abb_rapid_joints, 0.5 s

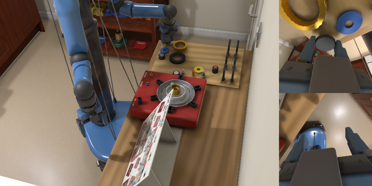R joints 40 11 103 0 -111 -20, 403 -487 146, 4 -3 -100, -34 -94 2, 94. L joints 17 -21 117 -9 -104 -48, 254 302 47, -18 10 -98, -49 -87 0, 48. Torso joints 838. Base. Camera 1166 -1031 1259, -46 52 -71, 80 60 -8
T_ROB_R: MoveAbsJ [40.0,10.9,103.4,-0.1,-111.3,-20.3], vmax, fine, tool0;
T_ROB_R: g_MoveTo 94.0;
T_ROB_L: MoveAbsJ [16.6,-21.2,117.0,-8.8,-103.9,-47.7], vmax, fine, tool0;
T_ROB_L: g_MoveTo 48.4;
Set_torso [837.5];
Set_base [0.0,0.0,0.0];

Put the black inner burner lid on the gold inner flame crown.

T_ROB_L: MoveAbsJ [-3.4,-18.4,132.9,-6.8,-111.0,-29.3], vmax, fine, tool0;
T_ROB_L: g_MoveTo 38.6;
Set_base [0.1,-0.1,0.0];
